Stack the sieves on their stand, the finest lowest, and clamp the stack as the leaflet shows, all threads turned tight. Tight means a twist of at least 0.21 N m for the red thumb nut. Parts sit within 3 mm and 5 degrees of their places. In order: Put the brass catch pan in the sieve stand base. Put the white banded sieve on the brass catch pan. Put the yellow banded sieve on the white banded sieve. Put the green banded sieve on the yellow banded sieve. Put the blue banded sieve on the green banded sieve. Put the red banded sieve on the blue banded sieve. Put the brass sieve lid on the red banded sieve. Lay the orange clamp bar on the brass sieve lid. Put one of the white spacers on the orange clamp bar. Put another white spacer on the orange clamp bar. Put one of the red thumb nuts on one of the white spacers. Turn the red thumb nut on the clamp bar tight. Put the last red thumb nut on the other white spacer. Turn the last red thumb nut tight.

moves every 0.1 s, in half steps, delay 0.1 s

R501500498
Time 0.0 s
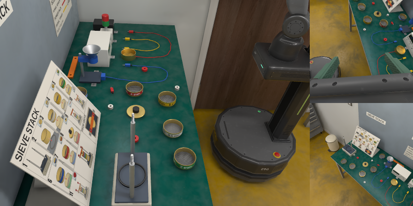C543 R582618570474573437403481518110e667534558

B502502500
B507506500
B514512501
B521518501
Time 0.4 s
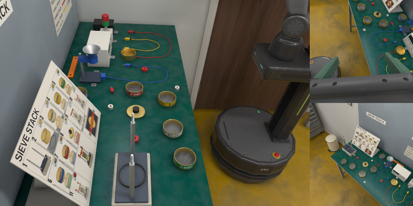C543 R580618568474573437403481518110e664534556

B527524502
R499500497 B533529502
B538534502
B543538502
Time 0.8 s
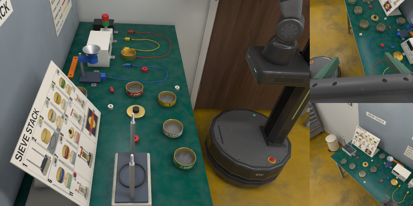C543 R568618557474573437403481517110e654534547

B547541503
B550544503
B551546503
B552546503
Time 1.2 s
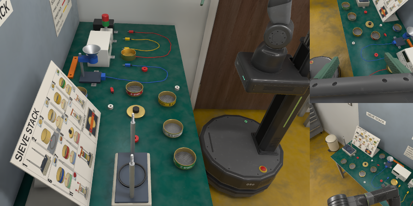C543 R547618539475573436403481517110e634534530

B553546503
B552546503
B550545503
B547542502
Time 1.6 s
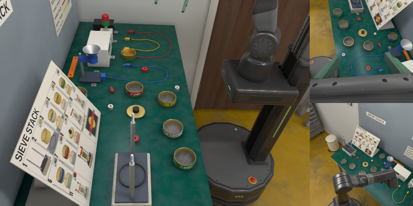C543 R524618517476573436403481516110e612534510

B544538502
B539534502
B534530502
B529525502
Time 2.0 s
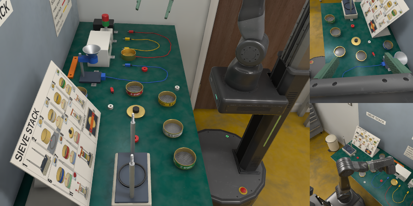C543 R504618499476573436403481515110e589534490

B523520501
B515514501
B508508501
hold
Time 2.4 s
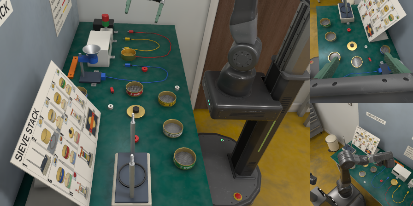C543 R497618492476573436403481515110e582534483

hold
hold
hold
hold
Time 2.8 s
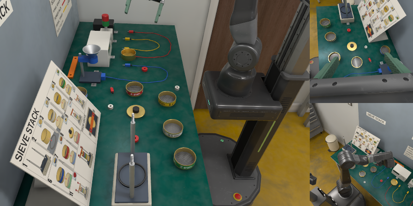C543 R497618492476573436403481515110e582534483

hold
R499514511498512499487
R497528523498526499500
R496538531499532497500
R494540535497536496500
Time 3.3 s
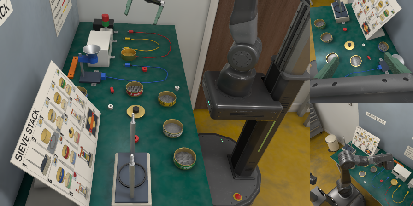C543 R496623496468573439406483529097e582534484

R493542537497538496500
R496542536499536497500
R496542536499536497500
R495542538496538498500
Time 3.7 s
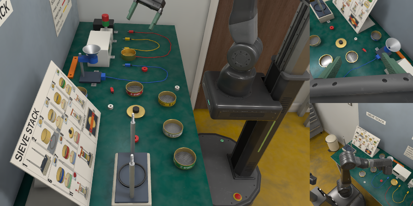C543 R495632503456572447415485551097e581535486

R495542538496538498500
R495542538499536497500
R496542536499536497500
R498542537497538496500
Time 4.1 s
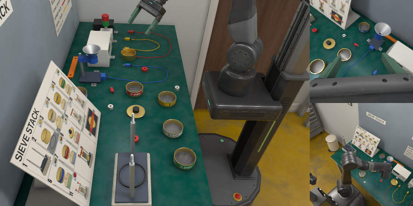C543 R493642513443572461435489575097e579536489

R497542538497538496500
R497542538496536498500
R497544538498536499500
R497544538499538497500
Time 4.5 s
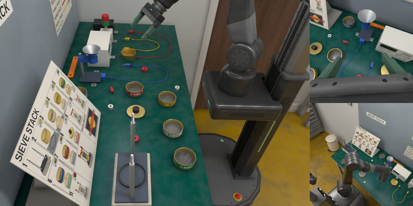C543 R493650520436572474455492589097e576537492

R497542538497538496500
R498542539496536498500
R498544539496536498500
R498544539496536498500
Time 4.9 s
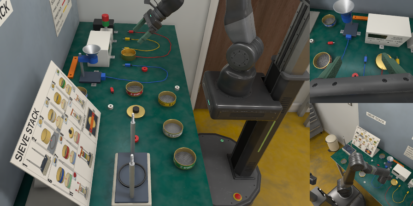C543 R492661530432573492484495599097e570540497

R498544539496536498500
R500544540497538496500
R501544538497538496500
R501546538498536499500
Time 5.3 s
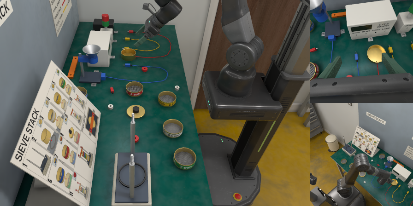C543 R492670538434575507508498600097e565543501

R498548539498536499500
R497548538496534498500
R492550534496526498500
R489552530499514497500
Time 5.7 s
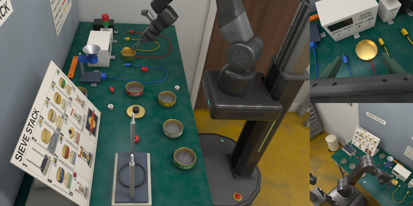C543 R491682547439576522535500594097e555550510

R487546522
R487532514
R492516503
R498502499501500503500
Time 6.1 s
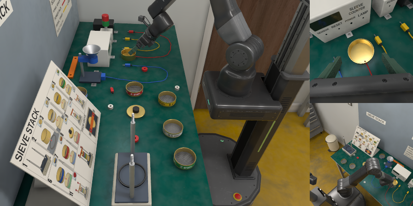C543 R488690551440576524537500593097e550556516

hold
R503498499
hold
hold
hold
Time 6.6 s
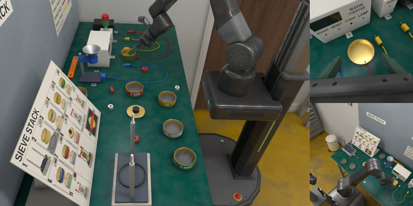C543 R488690551439576524537500593097e550556517

R502496496
R503496495
hold
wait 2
R492512503
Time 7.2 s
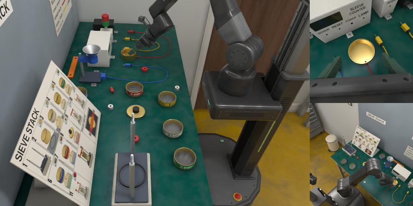C543 R488690551439576524537500593097e550556517

R480526508
R472536511
R469536509
R474530507
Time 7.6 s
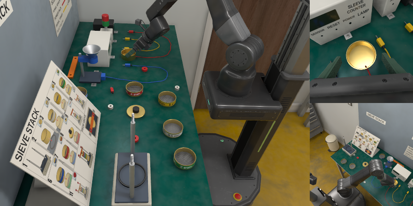C543 R483696553439576524537500593097e546561520

R481522506500500500460
R489512504500500500460
R497504501500500500460
R501498498
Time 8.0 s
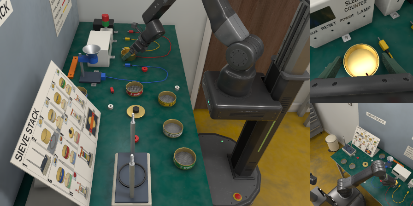C543 R480700554440576524537500593097e542566523

R501498498500500500460
R501498498500500500490
R503498499502500501490
R503498499502500501490
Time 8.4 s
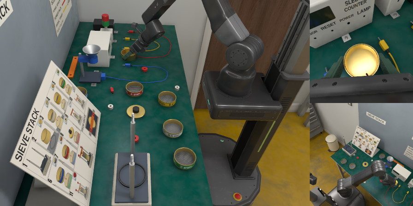C543 R479700554440576524537500593078e542566523

R503498499500500500500
hold
hold
hold
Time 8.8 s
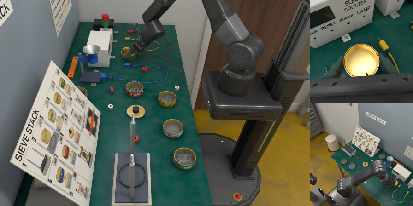C543 R480700554440576524537500593078e541566523

R498482499
R495464497
R493452496
R492450498
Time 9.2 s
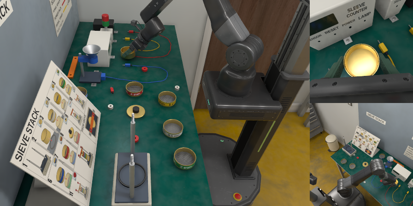C543 R479696554440576523536500593078e542564520

R494456499
R496466500
R498480499
hold
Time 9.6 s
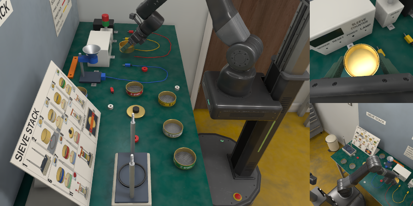C543 R477688554440576524536500593078e544558512

hold
hold
R504476493
R505456485
R512446457
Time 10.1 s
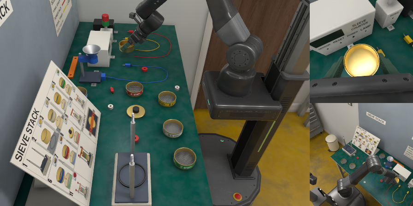C543 R477686554440576523536500593078e544557511

R520454432
R526470410502502501500
R527486400
R527494395
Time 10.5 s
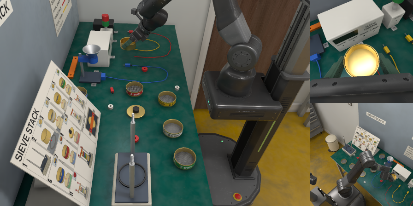C543 R480677541440576524537500593078e550549499

R530494394498498499500
R530494394498496499500
R528494393500496500500
R528494393500494500500
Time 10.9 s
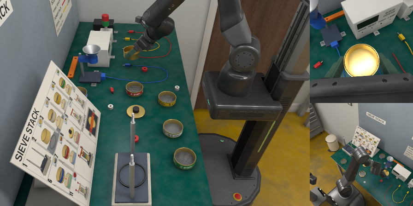C543 R487676515439576524536500593078e555544484

R528492393498494499500
R527494395498492499500
R527494395500490500500
R528494393500490500500
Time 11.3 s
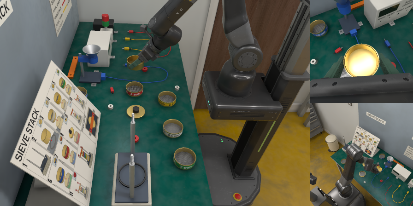C543 R492675493438576521532500595078e559541473

R528494393498490499500
R527494395498488499500
R528496393499486502500
R526496392499486502500
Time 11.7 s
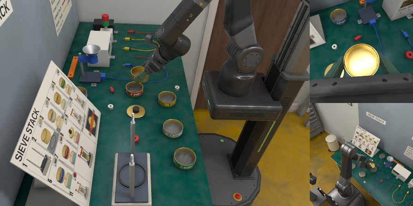C543 R498674470437576516524499597078e564539463

R526494392498486499500
R527494395498486499500
R527494395498484499500
R526494392500486500500
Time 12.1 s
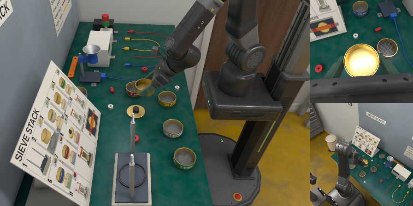C543 R503673447436576510514500599078e569539455

R526494392500486500500
R526496392498486499500
R525496394498486499500
R523496395497488501500
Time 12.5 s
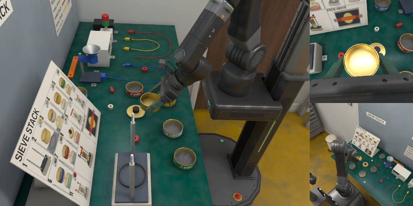C543 R508672426435576504506499600078e571540448

R522498393497490501500
R519502393500492500500
R519504393500494500500
R516506394498494499500
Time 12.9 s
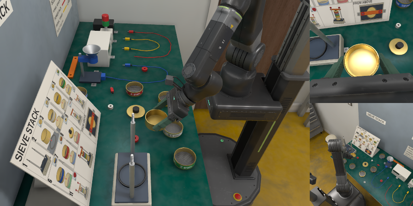C543 R513673400435576499498499600078e573543435

R512508394
R508510397
R506514398
R499514406
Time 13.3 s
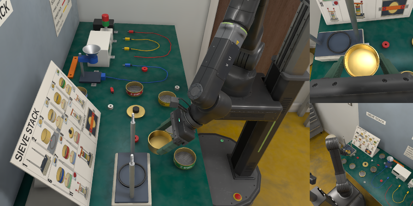C543 R515675380435576498496500600078e572548425

R492512420500502500500
R481508448
R476506472
R484502492
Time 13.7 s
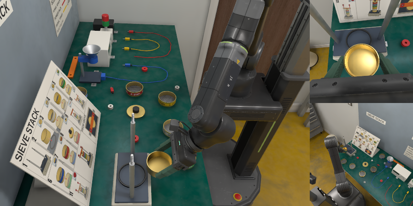C543 R513678363435576499497499600078e570555415

hold
R501498503499500502500
hold
hold
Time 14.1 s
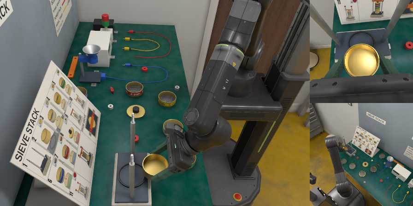C543 R511678362435576498497500600078e568556414

hold
hold
R500498504
hold
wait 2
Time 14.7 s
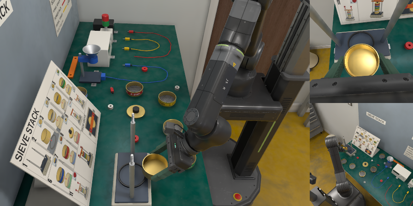C543 R511679362435576498497500600078e568556414

R487500503
R472502502
R457504501500502500500
R449506499
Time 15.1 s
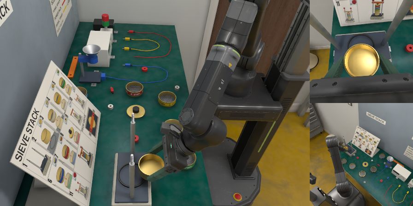C543 R507679362435576498497500600078e566557414

R446508500
R451508500
R464508500
R479512501
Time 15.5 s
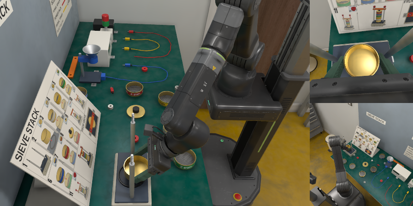C543 R495681362435576499498500600078e560561413

R490516502
R497516501
R502514501
R502512501500498500500
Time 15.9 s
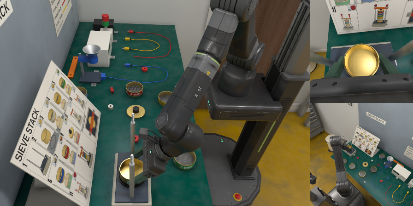C543 R493686362435576499498500600078e557564411

R501506503
R501500503
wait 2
R502500501500500500510
hold
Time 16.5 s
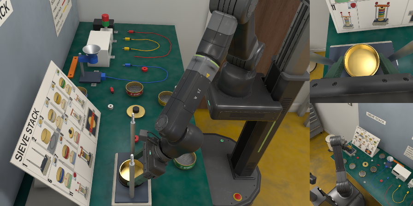C543 R493687362435576498497500600078e556564411

hold
R501498503
hold
hold
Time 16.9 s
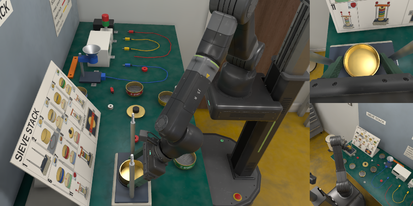C543 R493687362435576498497500600088e556564411

hold
R513486502
R528474502
R549464504
R565464512500500500509
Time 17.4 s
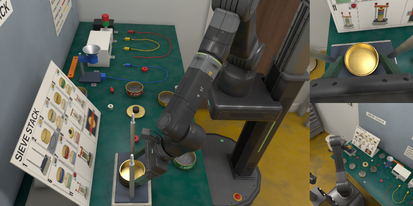C543 R497683362435576498497500600088e561561413

R575468533
R576478558499498497500
R570486575
R566492584500500496500
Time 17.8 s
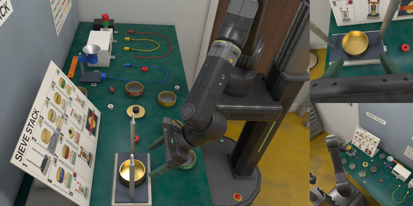C543 R511678368435576498496500600094e568554418

R562494586
R560494587502502496500
R560496587502502496500
R560498587500502496500
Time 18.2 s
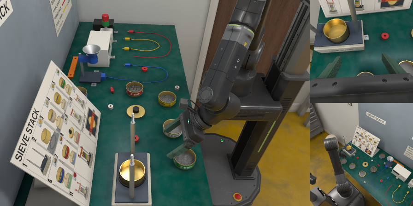C543 R525676386437578498496500600097e576546427

R559500589500504496500
R554502589502504496500
R546512592502506496500
R534524590500510496500
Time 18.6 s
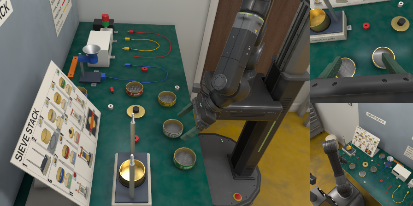C543 R539677407439580499499500600097e583540437

R513540573500512496500
R495552551501510498500
R485548526
R486534511
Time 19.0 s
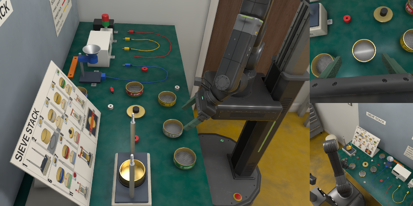C543 R541686420441581503506500600097e577545428

R491516505
hold
hold
hold
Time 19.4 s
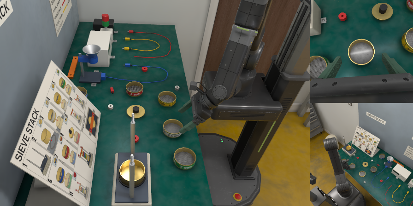C543 R539689421441581503506500600097e575547425

R490514502
R479528503
R472538502
R471540504
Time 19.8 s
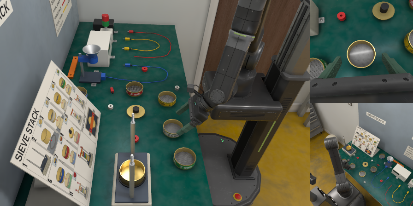C543 R535694421441581504506500600097e570552419

R474534503
R481526502500500500460
R490514502500500500460
R497504501500500500460
